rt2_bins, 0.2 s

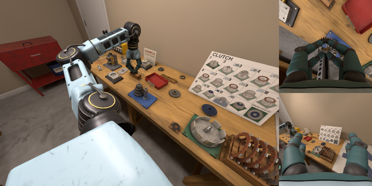R 335 -338 1349, 67 74 -7, 73 -68 -9, 112, tips 19 -66 131, 19 66 131, -19 66 131, -19 -66 131. L 344 559 1060, 0 1 -100, 79 -61 0, 10, tips 19 13 130, 19 -13 131, -19 -10 130, -19 10 130. Base. Head 59 46. Camera 93 70 1396, 36 60 -72, 86 -51 0

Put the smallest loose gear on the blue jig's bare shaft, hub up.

0 128 128 128 128 128 128 0 128 128 128 128 128 128 128 128 128 128 128 128 129 106 135 128 127 157 255 128 128 128 128 128 128 128 128 128 128 128 128 128 128 128 128 128
